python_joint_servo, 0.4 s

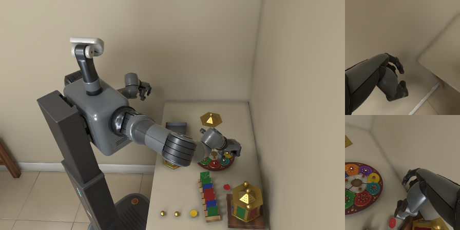R joints 49 117 -94 135 18 -33 98, 436 -413 935, 1 0 -100, 96 -29 1, 28, tips 17 16 108, 27 77 109, 6 44 75, -13 40 67. L joints -4 39 -29 135 -4 -97 69, 442 242 921, 0 0 -100, -86 -50 0, 9, tips 17 -28 107, 26 -64 109, 6 -44 75, -13 -41 66. Torso joints 695. Base. Camera -328 -979 2050, 46 58 -67, 75 -66 -6
right.servo_j([0.862, 2.040, -1.648, 2.351, 0.306, -0.568, 1.716])
right.gripper.move(0.028)
right.move_thumb(0.017, 0.016, 0.108)
right.move_index(0.027, 0.077, 0.109)
right.move_middle(0.006, 0.044, 0.075)
right.move_ring(-0.013, 0.040, 0.067)
left.servo_j([-0.070, 0.676, -0.503, 2.362, -0.063, -1.687, 1.209])
left.gripper.move(0.009)
left.move_thumb(0.017, -0.028, 0.107)
left.move_index(0.026, -0.064, 0.109)
left.move_middle(0.006, -0.044, 0.075)
left.move_ring(-0.013, -0.041, 0.066)
torso.move(0.695)
base.move(0.000, 0.000, 0.000)

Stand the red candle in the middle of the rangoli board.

right.servo_j([0.862, 2.039, -1.647, 2.352, 0.307, -0.571, 1.715])
left.servo_j([-0.074, 0.678, -0.502, 2.361, -0.063, -1.681, 1.209])
left.move_thumb(0.017, -0.029, 0.107)
left.move_index(0.025, -0.064, 0.109)
base.move(0.000, 0.000, -0.134)
